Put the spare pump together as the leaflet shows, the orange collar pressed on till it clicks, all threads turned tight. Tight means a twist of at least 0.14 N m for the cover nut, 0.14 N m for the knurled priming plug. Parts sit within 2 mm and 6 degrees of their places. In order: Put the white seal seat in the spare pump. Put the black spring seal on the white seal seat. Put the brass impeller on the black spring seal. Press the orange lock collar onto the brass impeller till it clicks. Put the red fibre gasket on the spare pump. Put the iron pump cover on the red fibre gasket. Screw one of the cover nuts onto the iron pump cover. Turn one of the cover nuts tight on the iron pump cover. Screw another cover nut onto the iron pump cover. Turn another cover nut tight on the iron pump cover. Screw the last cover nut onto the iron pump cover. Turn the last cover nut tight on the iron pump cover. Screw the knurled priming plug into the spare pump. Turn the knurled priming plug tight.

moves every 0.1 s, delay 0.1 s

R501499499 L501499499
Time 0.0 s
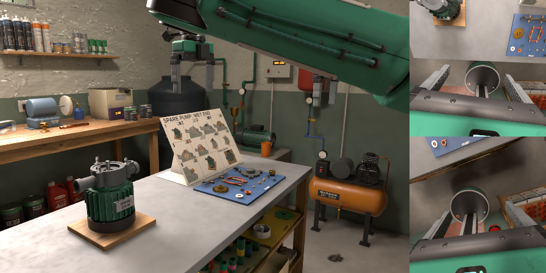C512 R598527487501600500570499571110e681486525 L493514451500600500570500571110e496473358

L501499499 B502503505
B508511516
B515521531
B521531546
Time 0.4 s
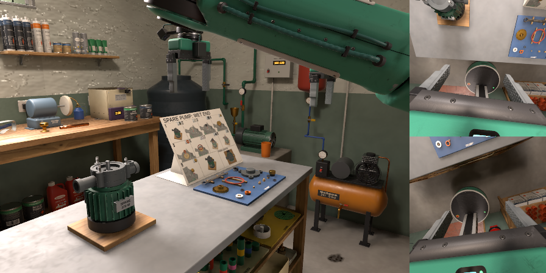C512 R588527485500600500566500575110e667486526 L486513443499600499567501575110e491473350

B525539557
B528545565
B530547569
B530546568
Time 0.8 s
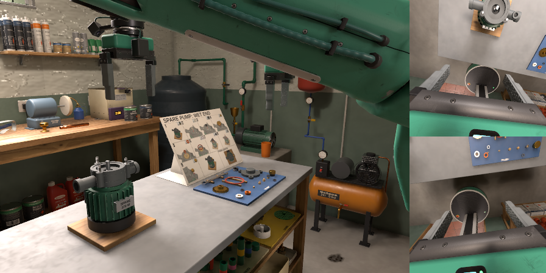C512 R544527465501600500551499586110e616486521 L451515405501600500551500586110e476473315

B527543564
B524538556
B519529544
B513519529
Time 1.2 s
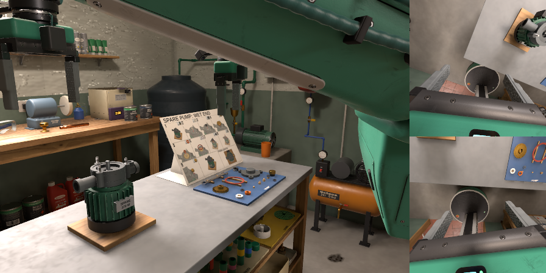C512 R511527442501600501536499593110e573486510 L429515366501600500536500593110e469473283

B506509514
hold
hold
hold
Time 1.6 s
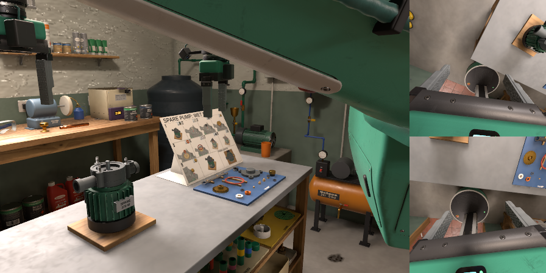C512 R508527439500600500534499594110e567486508 L428514362500600500534500594110e469473279

hold
hold
hold
hold
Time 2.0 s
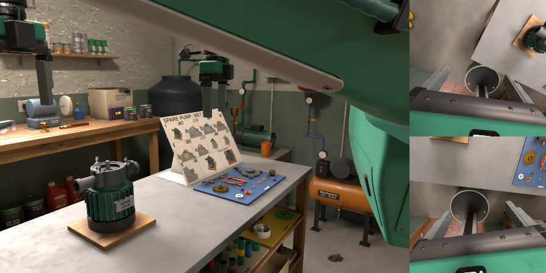C512 R507527438501600501534499594110e567486508 L427515361501600500534500594110e469473279

hold
hold
R503505504500501500460
R505513510500502500460
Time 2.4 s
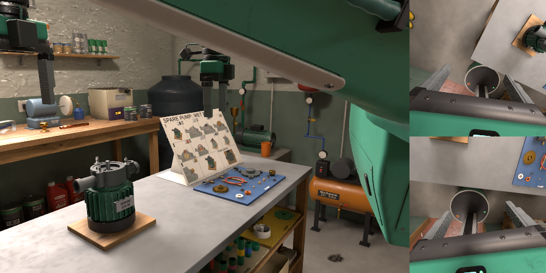C512 R508528440501600501534499594108e568487508 L427514362500600500534500594110e469473279

R508522517500505500460
R511530523500507500460
R513535528500507500470
R513537530500508501500
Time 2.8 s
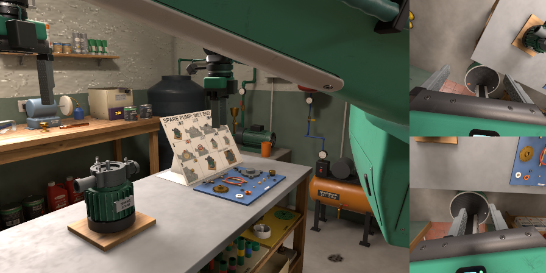C512 R512541449501600500542499591038e578495513 L428514362500600500534500594110e469473279

R513539530500508501500e532517508
R513538530500508500500
R513537529500508500500
R513538529500508500500
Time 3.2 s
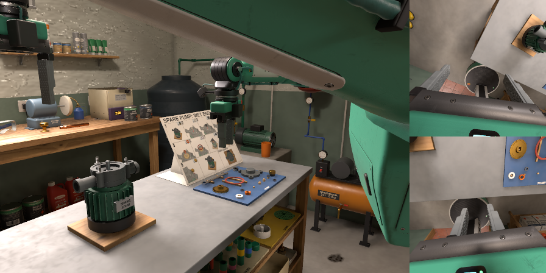C512 R517558463501600500553500585038e593502516 L428514362500600500534500594110e469473279

R513538529500508500500
R513538530501509501500
R513538530501509501500
R513537530500508500500
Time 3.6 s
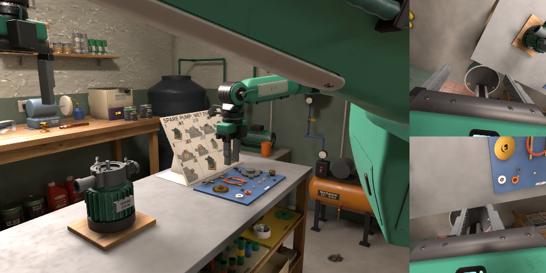C512 R523576476500600500564500577038e606508516 L428514362500600500534500594110e469473279

R513538530500508500500
R512538530500508501500
R511535527500508501500
R510532523501507500500
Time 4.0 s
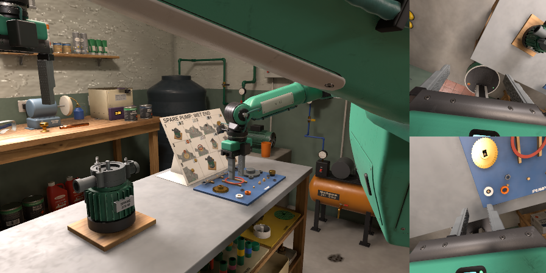C512 R529593489500600499573500569038e614511516 L428514362500600500534500594110e469473279

R507524516501505500500
R505515510500503501500
R503506504
hold
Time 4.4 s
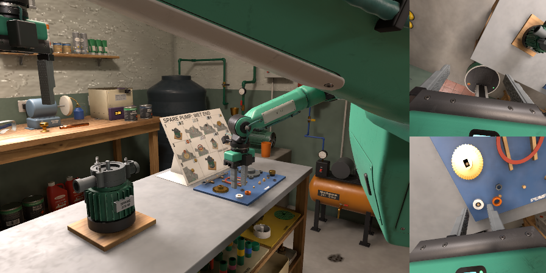C512 R531601495500600500576501565038e615512516 L428514362500600500534500594110e469473279

hold
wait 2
R500498498
hold
R501498498
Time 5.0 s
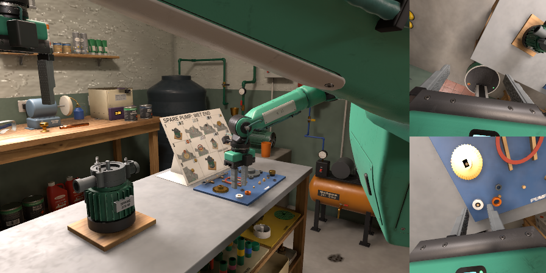C512 R531600494500600500576501565038e615512516 L428514362500600500534500594110e469473279

hold
hold
R501506498501501499500e491500501
R502513497e490501501
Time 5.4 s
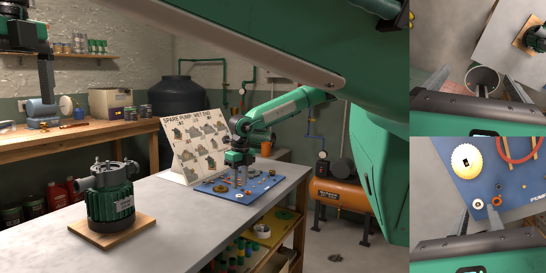C512 R531601494500600500576500565038e615512516 L428514362500600500534500594110e469473279

R501516497e492503501
R502517498e492503501
R501513499e491504500
R501507499
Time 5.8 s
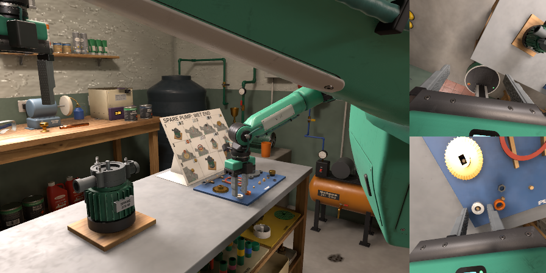C512 R531608494501600501576499564038e612513516 L428514362500600500534500594110e469473279

hold
R501500499
R500499499500500500485
hold
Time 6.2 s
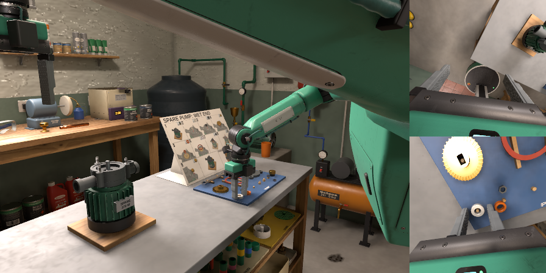C512 R531609494500600500576499564036e612513516 L428514362500600500534500594110e469473279

hold
hold
hold
R501499499500500500495
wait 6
R501490499
R500479499
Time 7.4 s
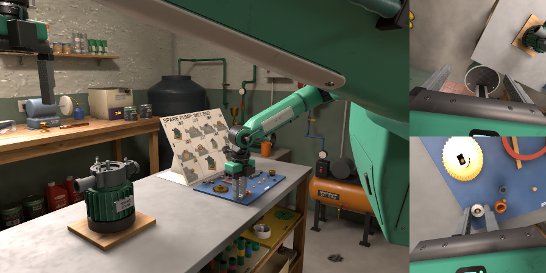C512 R531609494501600500576499564026e612513516 L428514362500600500534500594110e469473279

R494467496
R485459491
R473460485
R464465480500499500500
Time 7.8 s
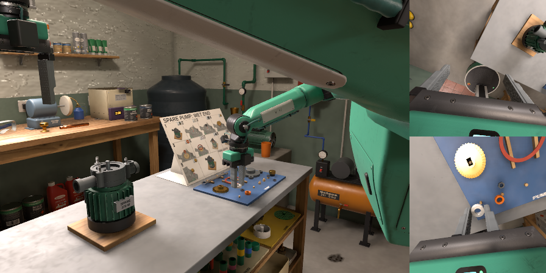C512 R527595491500600500577500564026e610511516 L428514362500600500534500594110e469473279

R460467478e458494501
R460467478e456491499
R461467478
R461467478
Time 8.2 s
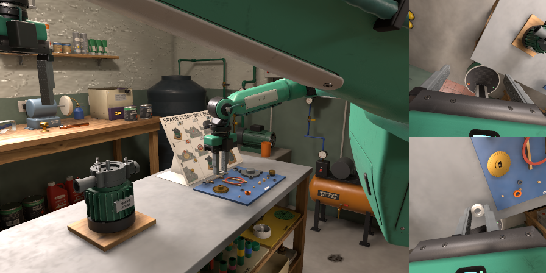C512 R509581483500600500576500565026e592508516 L427514362500600500534500594110e469473279

R460467478
R460468479
R459468478
R459469478
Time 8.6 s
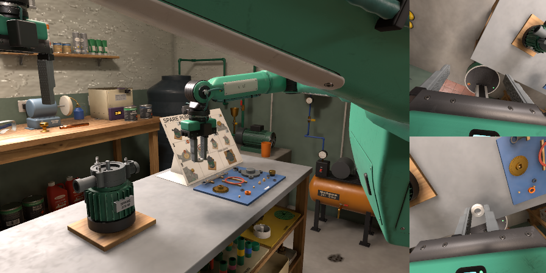C512 R491567474500600500576500565026e573504512 L427514362500600500534500594110e469473279

R458471477
R458475476e454486478
R456481476e454489475
R454485476e453493471
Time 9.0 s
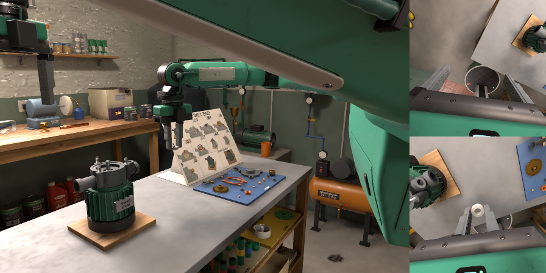C512 R472555464501600500576499565026e553499503 L427514362500600500534500594110e469473279

R452491475500499501500
R453496475
R453500474
R455502476
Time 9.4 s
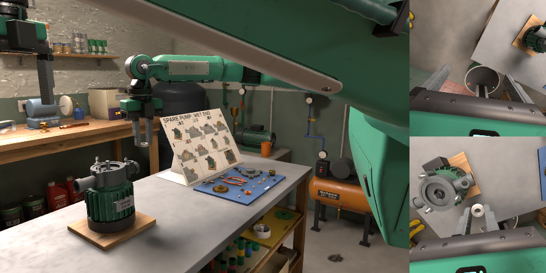C512 R451552454501600500576500565026e534498488 L427514362500600500534500594110e469473279

R463503481
R475504486
R485504492
R492504496
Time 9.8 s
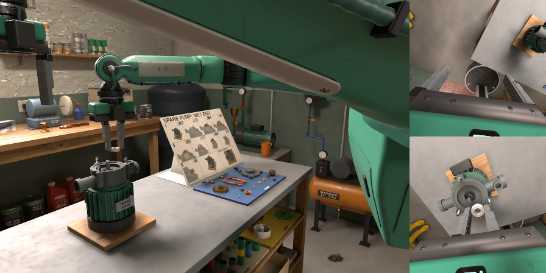C512 R436554446500600500576500565026e523499477 L427514361500600500534500594110e469473279

R496505498
R497505498
R498503499
hold
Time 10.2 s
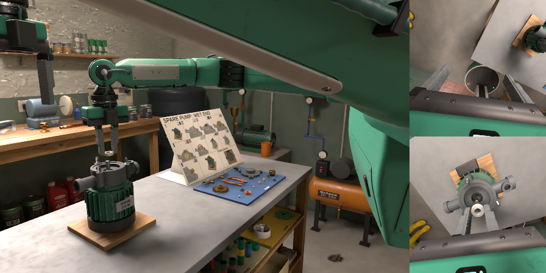C512 R433556445500600500576500565026e522500475 L427514362500600500534500594110e469473279

hold
hold
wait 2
R502499501
hold
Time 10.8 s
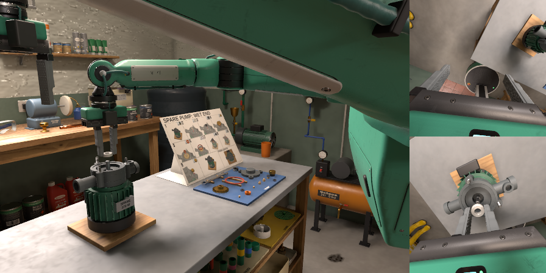C512 R433556445500600500576500565026e522500475 L427514362500600500534500594110e469473279

hold
hold
R501500501
R500502502
R500503503
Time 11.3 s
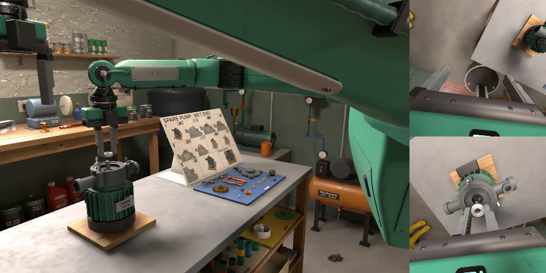C512 R433557446500600500576500565026e522501475 L427514362500600500534500594110e469473279

R499503503
R500504502
R501505500
R502505500
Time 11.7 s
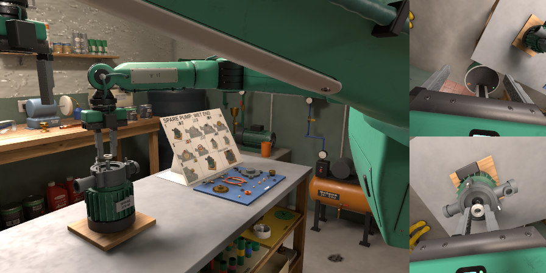C512 R432559447500600500576500565026e521502475 L427514362500600500534500594110e469473279

R502504500
R501504500
R501504500
R501505500
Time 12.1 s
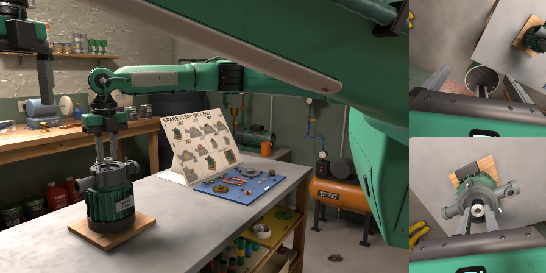C512 R432561447500600500576500565026e521503475 L427514362500600500534500594110e469473279

R502505500
R502504500
R502504500
R501505500
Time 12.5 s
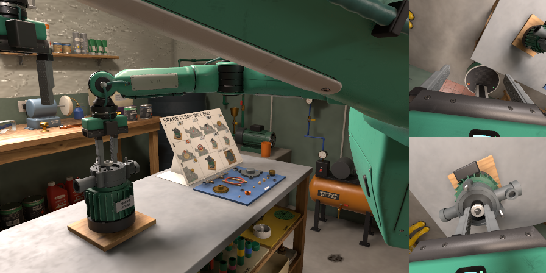C512 R432564447500600500576500565026e521504475 L427514362500600500534500594110e469473279

R501505500
R501505500
R502504500
R502504500500500500510
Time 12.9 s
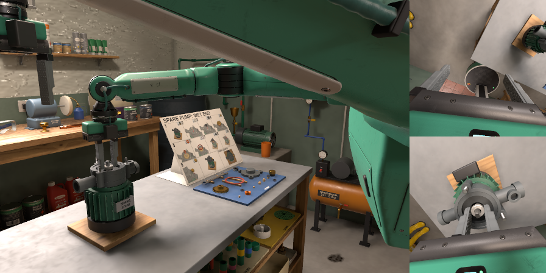C512 R432566447500600500576500565026e521505475 L427514362500600500534500594110e469473279

R501503500500500500507
hold
hold
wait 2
R502490500
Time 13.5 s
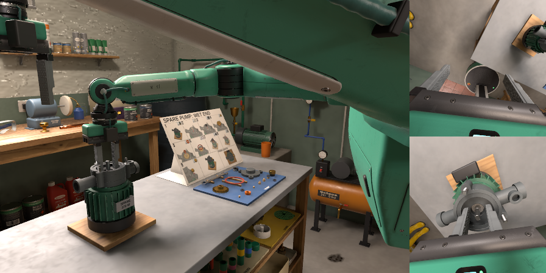C512 R432567447500600500576500565033e521506474 L427514362500600500534500594110e469473279

R502479500
R503466502
R507460506
R517468519
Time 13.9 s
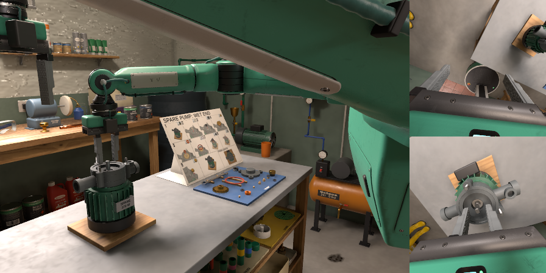C512 R433557447500600500576500565033e523500476 L427514362500600500534500594110e469473279

R528484532500501500500
R534494541500502500500
R536500543500503500500
R536504541500503499500e533501530
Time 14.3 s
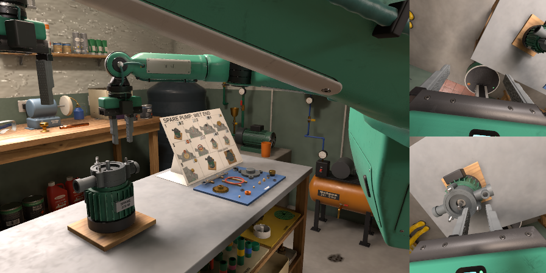C512 R445551461499600501577500564033e536498491 L427514362500600500534500594110e469473279

R535506540500503499503
R535508540500503500500
R534511540500504500500
R534513540500504499500
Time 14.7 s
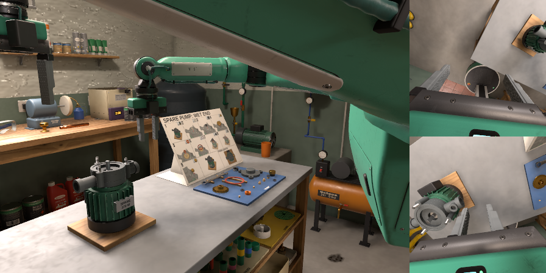C512 R462555482499600500580500559036e553500503 L427514362500600500534500594110e469473279

R534515539500503499500
R533517538500503500500
R532517537500503500500
R533518537500503500500e532505512
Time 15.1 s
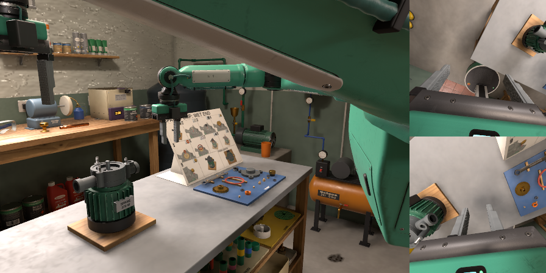C512 R475561497500600500583500556036e569504511 L428514362500600500534500594110e469473279

R533517538500504500500
R533517538500504500500
R532518538500503500500
R532518538500503500500
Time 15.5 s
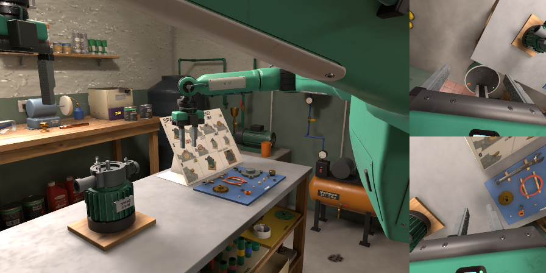C512 R489570513500600500586500551036e584506515 L428514362500600500534500594110e469472278

R533518538500504500500
R533517537501504500500
R532517537501503500500
R532517538500503500500
